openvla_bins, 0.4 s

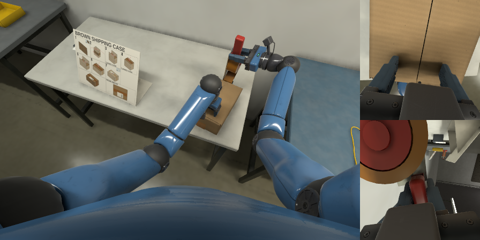R 239 -296 738, -78 -40 47, -53 84 -16, 27. L 133 -51 795, 11 33 94, 84 48 -26, 78. Base. Head 0 61. Camera 1582, 0 -48 -88

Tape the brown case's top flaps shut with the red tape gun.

107 154 106 162 149 117 0 128 128 128 128 128 128 216 128 128 128 128 128
